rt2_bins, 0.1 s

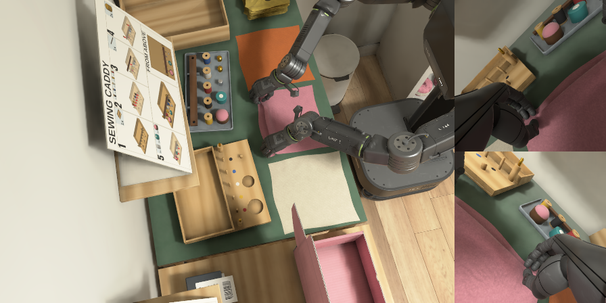R 681 -84 10, 0 0 -100, 100 -1 0, 5, tips 14 39 97, 18 55 103, 4 59 103, -10 62 102, -23 64 92. L 687 102 11, 1 0 -100, -100 1 -1, 10, tips 14 -36 99, 18 -56 104, 4 -60 104, -10 -62 102, -23 -64 92. Base. Camera 893 640 1458, -3 -36 -93, -98 20 -4

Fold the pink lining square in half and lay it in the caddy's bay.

0 128 128 128 128 128 128 225 127 127 128 128 129 128 128 128 128 128 128 128 128 128 128 128 128 128 128 128 128 226 128 129 128 128 127 129 128 128 128 128 128 128 128 128 128 128 128 128
